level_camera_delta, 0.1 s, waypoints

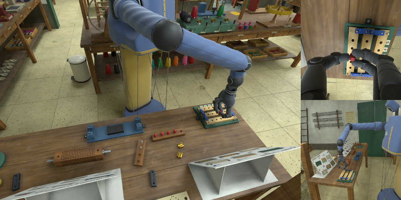R 460 782 717, 0 100 0, -25 0 97, 3, tips 0 -14 159, 15 11 160, -15 12 160. Base. Camera 880, 2 68 73, 100 -2 0

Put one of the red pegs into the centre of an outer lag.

R525525508499500500497t500502499i500499499m500498499 B500500500
